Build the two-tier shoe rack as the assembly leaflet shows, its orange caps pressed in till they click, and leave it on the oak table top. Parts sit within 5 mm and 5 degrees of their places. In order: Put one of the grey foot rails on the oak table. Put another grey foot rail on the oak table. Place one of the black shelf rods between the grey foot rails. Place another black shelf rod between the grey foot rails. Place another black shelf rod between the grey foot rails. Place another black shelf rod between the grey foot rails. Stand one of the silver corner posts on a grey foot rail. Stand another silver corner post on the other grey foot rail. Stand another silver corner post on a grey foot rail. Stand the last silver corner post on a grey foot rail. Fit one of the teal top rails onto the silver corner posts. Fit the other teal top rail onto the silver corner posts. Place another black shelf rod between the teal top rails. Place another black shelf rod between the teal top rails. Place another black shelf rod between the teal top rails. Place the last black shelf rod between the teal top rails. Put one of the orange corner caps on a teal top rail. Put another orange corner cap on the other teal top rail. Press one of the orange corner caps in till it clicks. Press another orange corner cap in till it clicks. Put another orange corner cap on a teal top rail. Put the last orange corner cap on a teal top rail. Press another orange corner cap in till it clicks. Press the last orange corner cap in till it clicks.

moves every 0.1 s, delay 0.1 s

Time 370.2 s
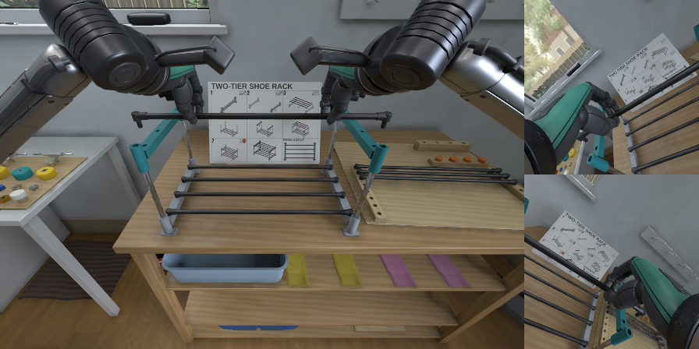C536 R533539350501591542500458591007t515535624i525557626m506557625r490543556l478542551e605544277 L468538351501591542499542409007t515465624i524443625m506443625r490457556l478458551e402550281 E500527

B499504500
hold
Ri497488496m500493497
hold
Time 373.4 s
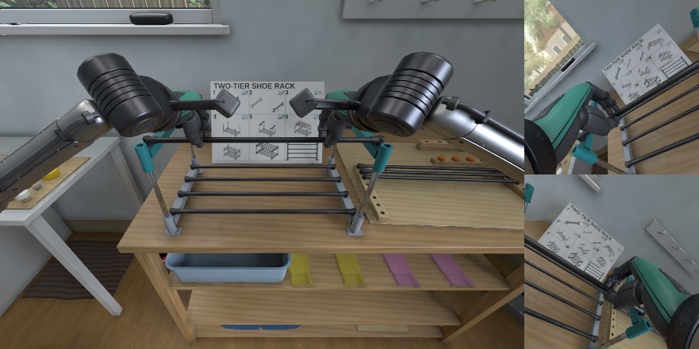C536 R534552350500591541501459591008t515534625i524557626m506557625r490543556l478542551e606550273 L469552351501591542498542409008t515466624i524443625m507443625r490457556l478458551e398557277 E500527

R500500499t500499500i500502500m500502500 L500500499t500502500i500498500m500498500
Rt500498500i500502500m500502500 Lt500502500i500498500m500498500
Rt500495500i500507500m500506500r500499501l500499501 Lt500505500i500494500m500493500r500501501l500501501
Rt500494500i500508499m500506500r500499502l500500503 Li500494500r500501502l501503503
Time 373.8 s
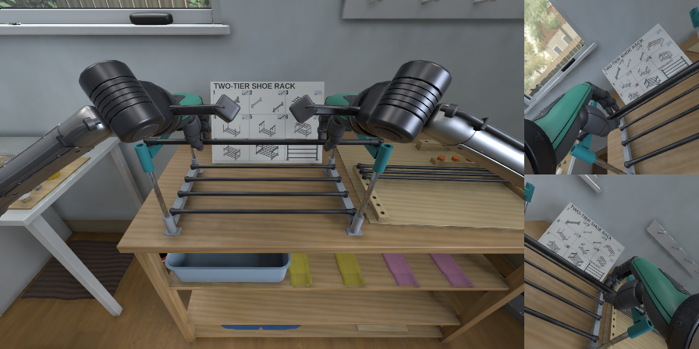C536 R534553350500591541500459591012t515532625i524559627m506560626r490543556l478542551e606551273 L469552351501591542498542409012t515468624i524440625m507440626r490457556l478458551e398557277 E500527

Rt500497500i500505499r500498506l500499504 Lr500502506l501502506
R500493500r500499504l501497504 L500494500r500501504l501501504
R500481500r500497504l501498504 L500482500r500501507
R499472500r500498503l501499504 L499472500l500500502
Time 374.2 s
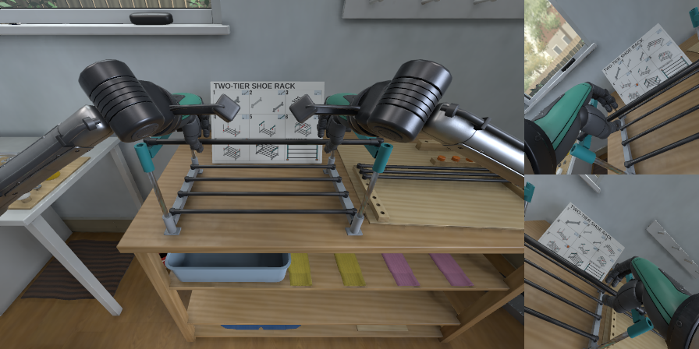C536 R534552350500591541500459591023t515528625i524566626m506565626r490541561l478540555e606550273 L469552351501591542498542409022t515472624i524435625m507434626r490459561l479460556e398557277 E500527

R498470500r500499503e493485509 L498469499r500501503
R497475500501501500500 L498475499501499500500m499500500r500500501l500500502
R498486499r500501501l500500501 L499487499l500500502
R500497500500500500500r500501501
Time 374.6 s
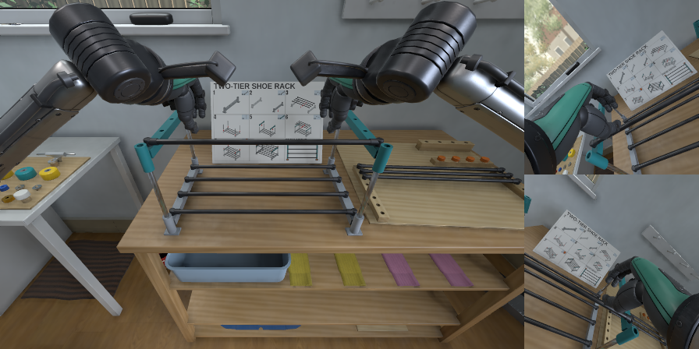C536 R533541350501591542501458591023t515528625i524566626m506566626r490539564l479539559e603546276 L469540351501591542499542409023t515472624i524435625m507434626r491460565l478460558e400552280 E500527

R501500500r500501501
Rr500501501
Rr500500501
hold
hold
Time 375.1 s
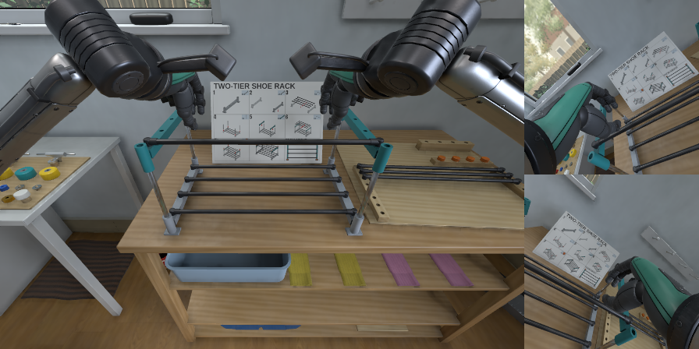C536 R533540350501591542501458591023t515528625i524566626m506566626r490540566l479539560e603545277 L469540351501590543499543410023t515472624i524435625m506434626r491460566l478460559e400552280 E500527

R500500500 B500498500
B501494500
B503487500
B505479500
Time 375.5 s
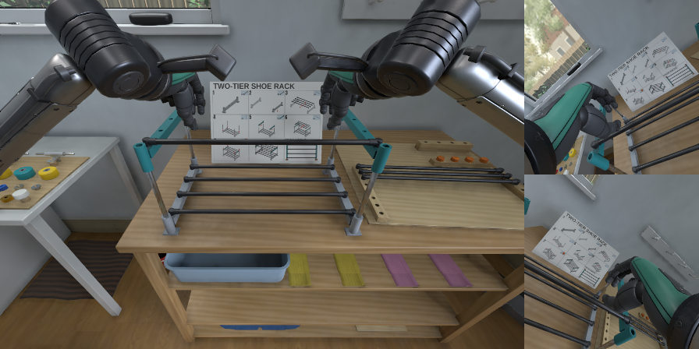C536 R534540350501591542501458591023t515528625i524566626m506566626r490540566l479539560e604545277 L469540351501590543499543410023t515472624i524435625m506434626r491460566l478460559e401552281 E500527

B506471500
B507464499
B509458499
B510452500
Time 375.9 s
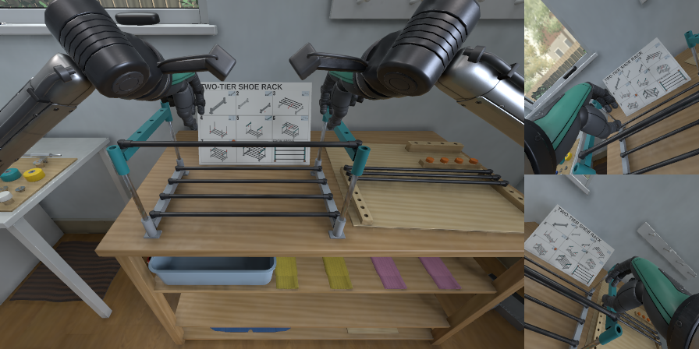C536 R533540350501591542501458591023t515528625i524566626m506566626r490540566l479539560e601545276 L469540351501590543499543410023t515472624i524435625m506434626r491460566l478460559e398552280 E500527

B511446500
B512441499
L502499500 B513437499
B514434500
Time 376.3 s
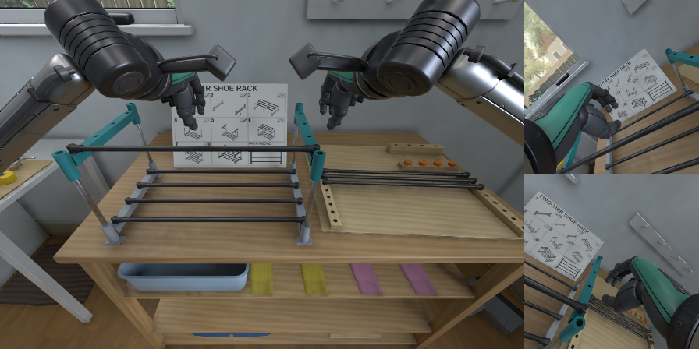C536 R533540350501591542501458591023t515528625i524566626m506566626r490540566l479539560e600545276 L469540351501590543499543410023t515472624i524435625m506434626r491460566l478460559e397552280 E500527

B514431500
B515429499
B515427499
B515427499
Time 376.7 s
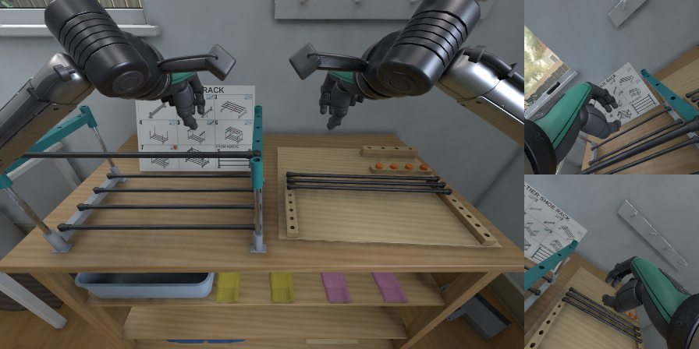C536 R533540350501591542501458591023t515528625i524566626m506566626r490540566l479539560e600545276 L468540351501590543499543410023t515472624i524435625m506434626r491460566l478460559e397552280 E500527

B515427500
B515429499
B514431499
B514434499
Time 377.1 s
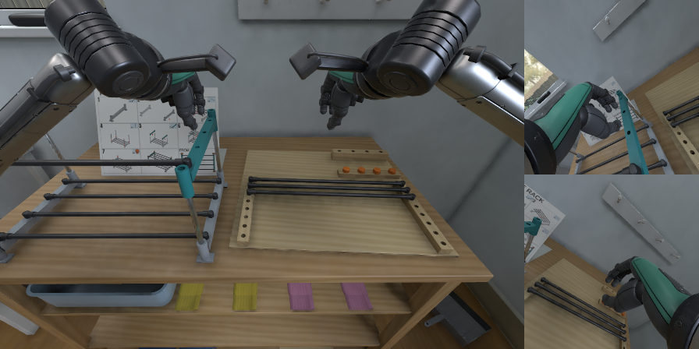C536 R533540350500591542501458591023t515528625i524566626m506566626r490540566l479539560e599545276 L468540351500590543499543410023t515472624i524435625m506434626r491460566l478460559e396552280 E500527

B513437500
B512441500
B511446500
B510452499
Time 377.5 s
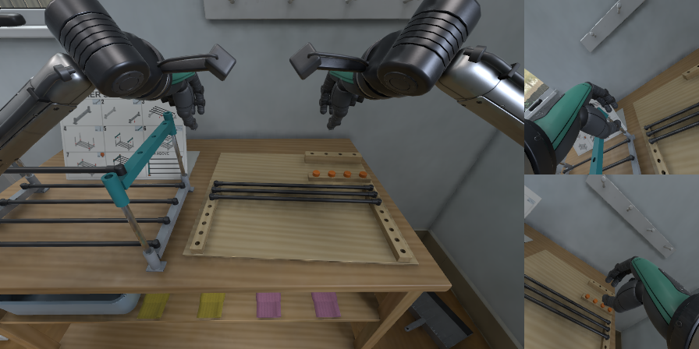C536 R533540350500591542501458591023t515528625i524566626m506566626r490540566l479539560e600545276 L468540351500590543499543410023t515472624i524435625m506434626r491460566l478460559e397552280 E500527

B509458499
B507465500
B506472500
B504479500
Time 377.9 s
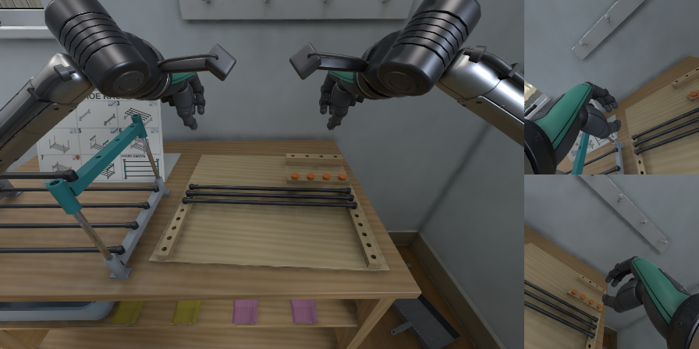C536 R533541350500591542501458591023t515528625i524566626m506566626r490540566l479539560e603545276 L468540351500590543499543410023t515472624i524435625m506434626r491460566l478460559e400552280 E500527

B503486500
hold
hold
hold
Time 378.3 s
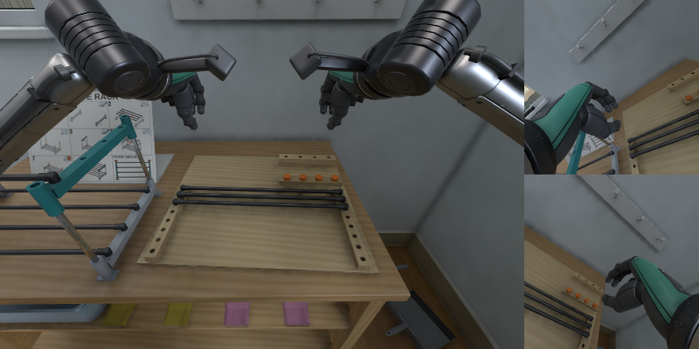C536 R533540350500591542501458591023t515528625i524566626m506566626r490540566l479539560e603545276 L468540351500590543499543410023t515472624i524435625m506434626r491460566l478460559e400552280 E500527

hold
hold
hold
R500513502 L500513503
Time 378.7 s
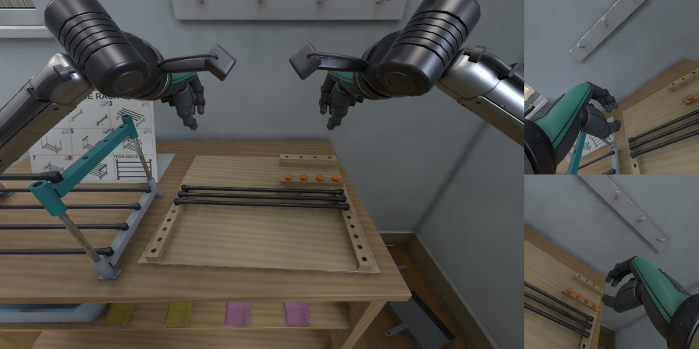C536 R533540350501591542501458591023t515528625i524566626m506566626r490540566l479539560e603545277 L468540351501590543499543410023t515472624i524435625m506434626r491460566l478460559e400552280 E500527

R498528505500501500500 L499528507500501500500
R498542508 L498542510
R499548510500501500500 L498547512500502500500
R499552510500501500500e503519492 L499551513
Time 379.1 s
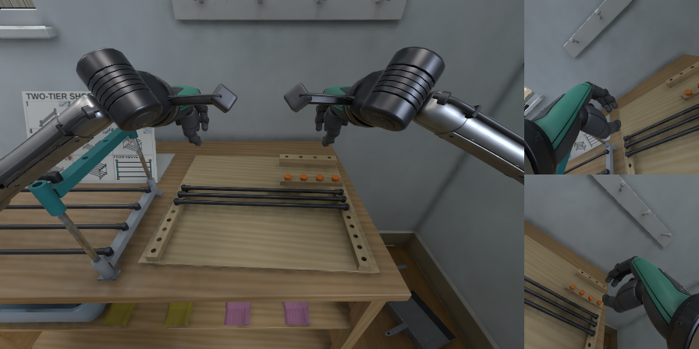C536 R533556353501591542502458591023t515528625i524566626m506566626r490540566l479539560e604552274 L468555355501591542497542410023t515472624i524435625m506434626r491460566l478460559e398559276 E500527

R498551509e501518493 L499551513500501500500
R498551509501502500500e499518494 L498551512500501500500
R499552509 L499551511500502500500
R499552507500501501500 L499552510e498514490
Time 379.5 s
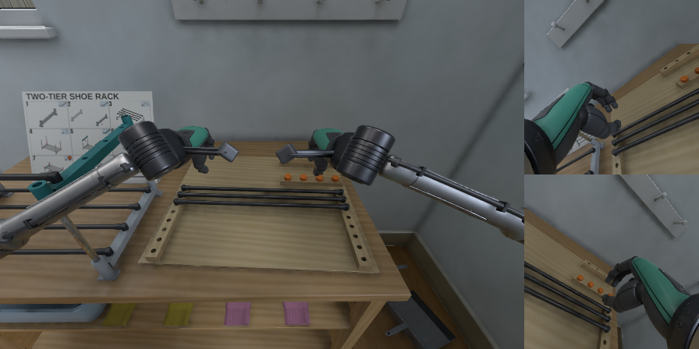C536 R533575357502591542504458591023t515528625i524566626m506566626r490540566l479539560e604558272 L468574360502591542496542409023t515472624i524435625m506434626r491460566l478460559e397565272 E500527

R499550505 L499550508501501500500
R499541503 L499541504
R500530501 L500530500
R501516499 L500515499500500500500
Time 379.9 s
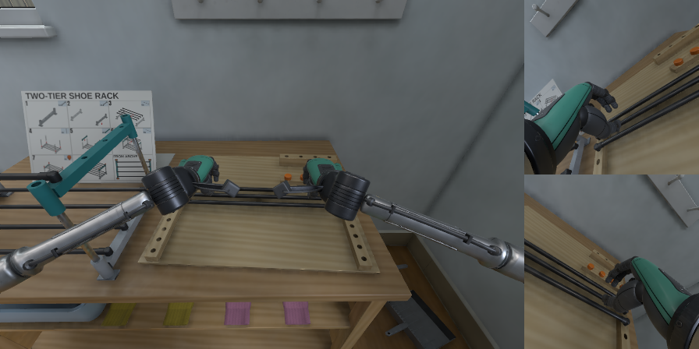C537 R532594358501591542504458591023t515528625i524566626m506566626r490540566l479539560e603566270 L467593362502590543495543410023t515472624i524435625m506434626r491460566l478460559e397571268 E500527

R500505499 L500505499
hold
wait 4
R500499500
hold
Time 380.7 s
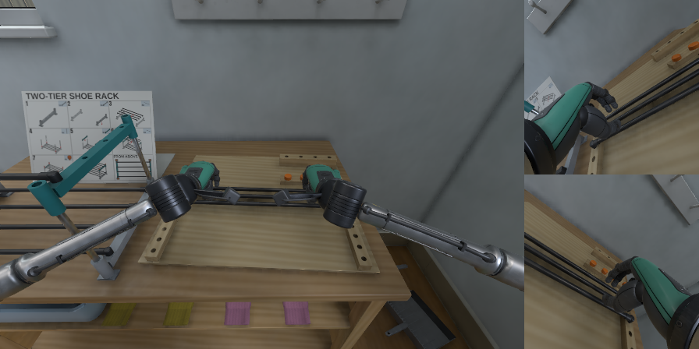C536 R532597358501591542504458591023t515528625i524566626m506566626r490540566l479539560e603567269 L467595362502590543495543410023t515472624i524435625m506434626r491460566l478460559e397572267 E500527

hold
R500508500500501499500e499500501 L499508500
R499516500 L499517501
R499519500 L500521500
R500518500t500504500i500496500m500497500 L500518500t500497500i499503500m500504500
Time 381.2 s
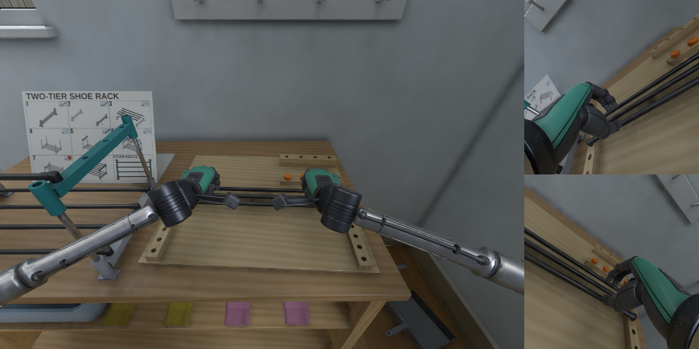C536 R532601358503591542505458591023t515528625i524566626m506566626r490540566l479539560e602568269 L467600362502591542495542410023t515472624i524435625m506434626r491460566l478460559e397573267 E500527

R500516499t500506500i500494500m500494500 L500516500t500495500i499505500m500506500
R500514499t500506500i500494500 L500514500t500495500i500505500m500506500
R500508500t500506500i500494500m500494500 L500508500t500495500i500505500m500506499
Rt500506500i500494500m500494500 Lt500496500i500505500m500506499
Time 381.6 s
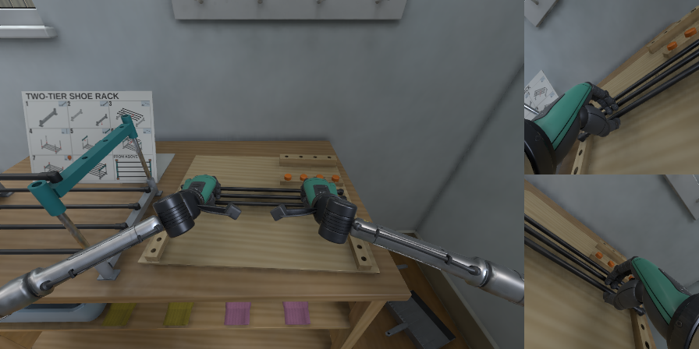C536 R532607358503591542505458591011t515534625i524560626m506560626r490540566l479539560e601570268 L467607362502590542495543410012t515467624i524439625m506440626r491460566l478460559e398576265 E500527

Rt500501500i500494500m500497500 Lt500498500i500505500m500505500
Rt501507497i499496498m500497498 L500500499t500501500m501500500
Rt501514494i498494497m500495496r500500497l501500498 Lt500492498i499502499m500503498
Rt502520492i498493496m499493495 Lt501485495i499504498m500505497r500500497l501500498
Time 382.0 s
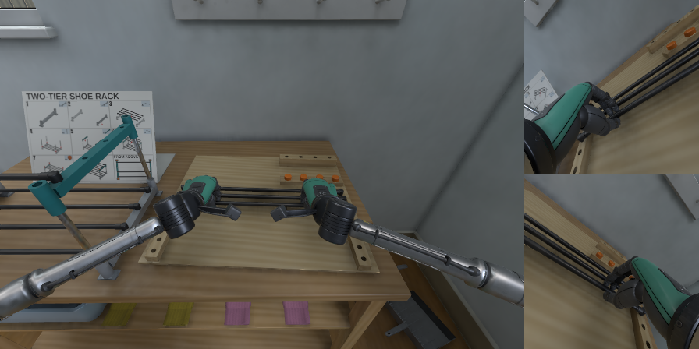C536 R532608358503591542505458591008t515534625i524557626m506557626r490540566l479539560e601571268 L467607362502590543495543410009t515467625i524443626m507443626r491460566l478460559e398576265 E500527

Ri498492497r500500497l501500497 Lt502481493i498507497m499508496
Rt502517494m499492497r500500497l501500497 Lt502483494r500500497l501500497
R500498499i498491497m500492497r500500497 L500498500i498509497m499509496r499500497
R500490500r500500497l500500498 L500491500l500500498
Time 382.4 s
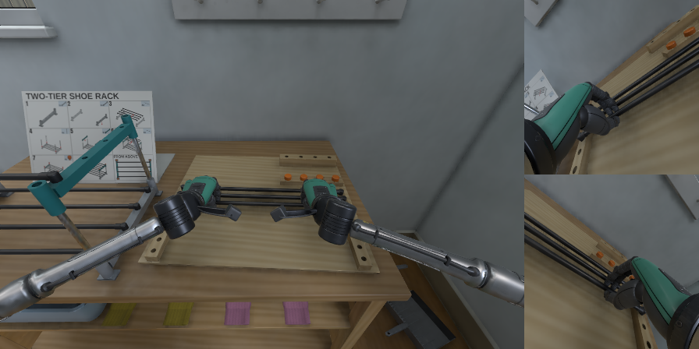C536 R532608358503591542505458591007t515536624i524558626m506558625r491540561l479539556e601571268 L467607362502590543495543410007t515464624i523443625m506443625r491460562l479460556e398576265 E500527

R500482500r500500497l500500498 L500482500r500500497l500500498
R500477499 L500476500e496489505
R500474498r499501498l500501498 L500474498t502483494r500499497l500499498
R501466497e505486504 L500466496
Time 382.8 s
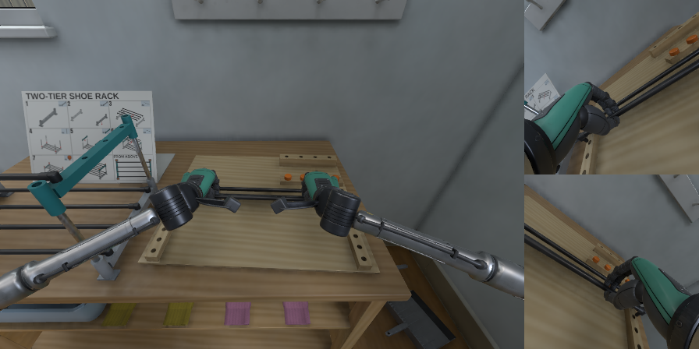C536 R532601358503591542505458591007t515536624i524558625m506558625r491540558l479539553e602569269 L467599362502590543495543410006t515465624i523443626m506443625r490460559l479460554e397574266 E500527

R501459494500499500500e506482505 L501459493500499500500r500499498l500499498
R501451493r500501499l500501499e506481505 L501451491
R501448492500499499500e504482505 L501449489500499500500
R501447492500499499500e503481506 L501446489500499500500r499499499l500499499
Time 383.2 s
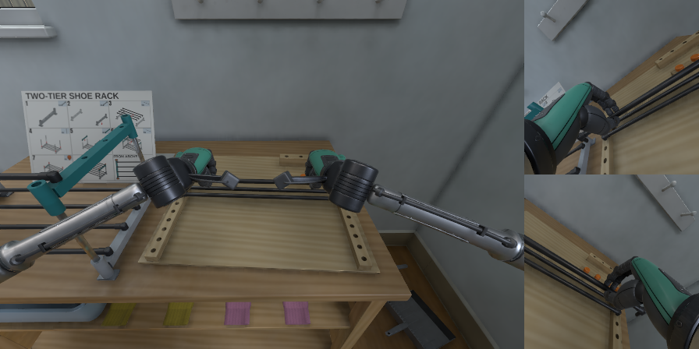C536 R532583356502591542504458591007t515536624i524558625m506558625r490541557l478541552e604563270 L467582359502590543496543410006t515465624i523443626m506443625r490459557l478459552e396569269 E500527

R501448492500499500500r500501499l500501499e502480506 L501447490499499500500
R501448492500499500500 L502448490499499500500
R501447492500499500500 L502447490500498500500
R501448492500498500500r500502500 L501448490
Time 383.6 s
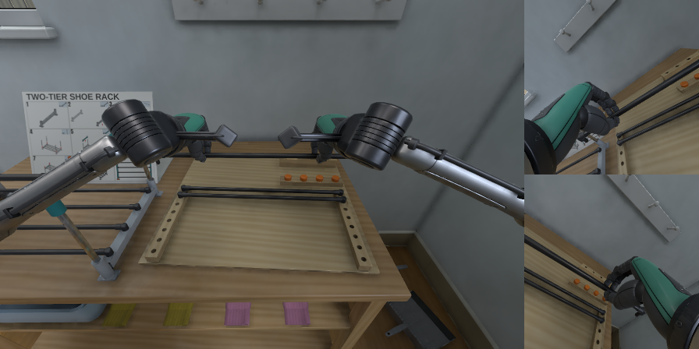C536 R533561353502591542502458591006t515536624i524558625m506558625r490542556l478542551e605555273 L468560355501591542497542410006t515465624i523443626m506443625r490458556l478458551e396562274 E500527

R501449493 L501449490500499500500
R501458494e496481508 L501458492
R501469495e497484506 L501469494e505484510
R500483497 L500483497
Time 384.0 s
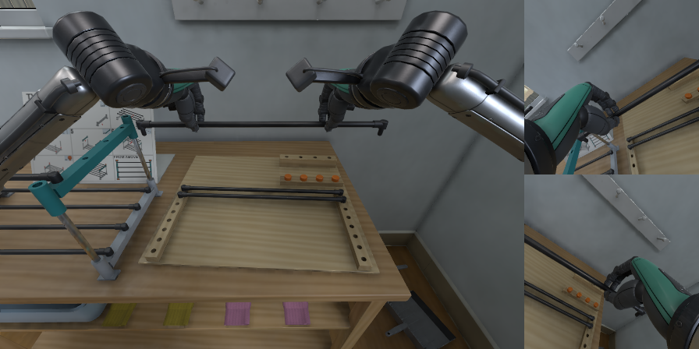C536 R533540350501591542501458591006t515536624i524558625m506558625r490544556l478542551e603545277 L468540351501591542498542409006t515465624i523443626m506443625r490458556l478458551e400552280 E500527

R500493499500499500500
hold
R500500500500500500500
R500500500
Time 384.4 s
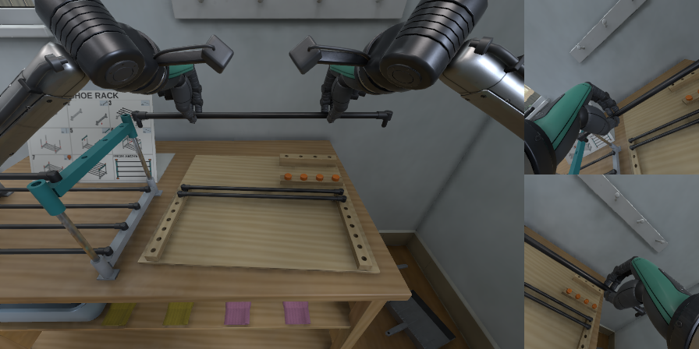C537 R533539349501591542500458591006t515536624i524558626m506558625r490544556l478542551e603544277 L468538350501591542498542409006t515465624i523443626m506443625r490458556l478458551e400551281 E500527

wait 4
B500503500
B499509500
B499515500
B498521500
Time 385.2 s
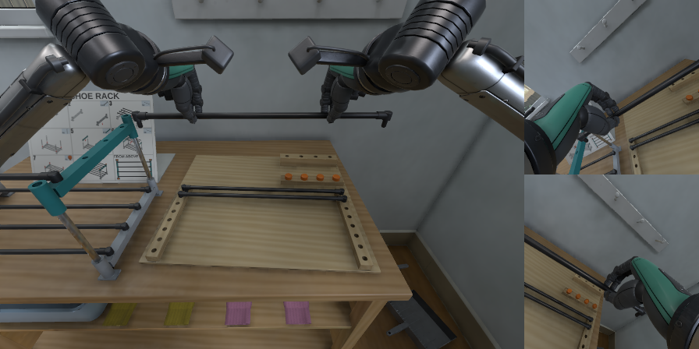C537 R533539349501591542501458591006t515536624i524558626m506558625r490544556l478542551e602544277 L468538350500591542498542409006t515465624i523443626m506443625r490458556l478458551e400551281 E500527

B498526500
B497532500
B497537500
B496542500
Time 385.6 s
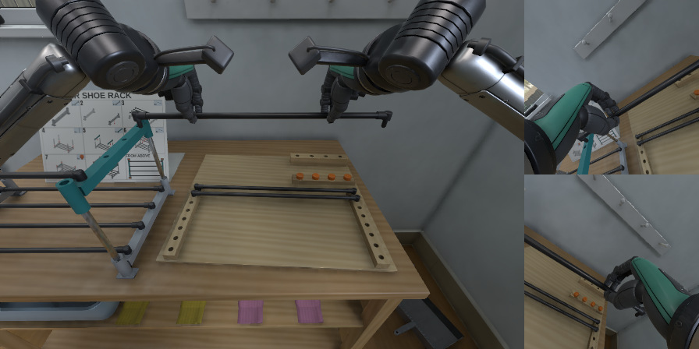C537 R533539349501591542501458591006t515536624i524558626m506558625r490544556l478542551e600545277 L468538350500591542498542409006t515465624i523443626m506443625r490458556l478458551e398551280 E500527

B496547500
B495551500
B495554500
B495557500
